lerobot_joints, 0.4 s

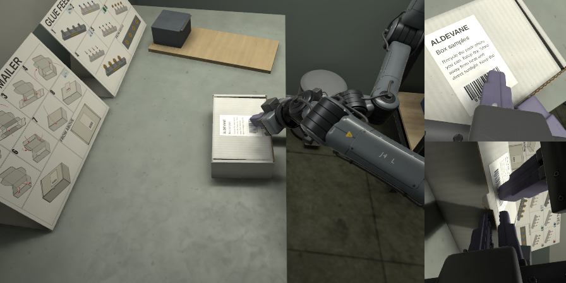R joints 4 6 -62 90 63 -20 -84, 498 -23 78, 96 -6 -26, 26 -2 97, 12. L joints 44 30 -65 94 -39 -29 71, 549 -3 92, 43 -53 -73, -71 -70 10, 0. Torso joints 508. Base. Camera 689 629 791, -2 -63 -78, -100 3 0
{"right_j1.pos": 4.3, "right_j2.pos": 5.7, "right_j3.pos": -61.7, "right_j4.pos": 89.8, "right_j5.pos": 63.3, "right_j6.pos": -19.6, "right_j7.pos": -84.0, "right_grip.pos": 13, "left_j1.pos": 43.8, "left_j2.pos": 30.0, "left_j3.pos": -64.6, "left_j4.pos": 93.6, "left_j5.pos": -39.0, "left_j6.pos": -29.3, "left_j7.pos": 71.3, "left_grip.pos": 0, "t1.pos": 507.7, "forward.pos": 0.0, "left.pos": 0.0, "turn_left.pos": 0.0}

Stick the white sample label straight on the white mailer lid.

{"right_j1.pos": 3.9, "right_j2.pos": 5.8, "right_j3.pos": -62.0, "right_j4.pos": 90.7, "right_j5.pos": 63.9, "right_j6.pos": -19.6, "right_j7.pos": -84.7, "right_grip.pos": 13, "left_j1.pos": 43.7, "left_j2.pos": 30.2, "left_j3.pos": -64.5, "left_j4.pos": 94.3, "left_j5.pos": -41.1, "left_j6.pos": -29.3, "left_j7.pos": 72.9, "left_grip.pos": 0, "t1.pos": 507.4, "forward.pos": 0.0, "left.pos": 0.1, "turn_left.pos": 0.0}
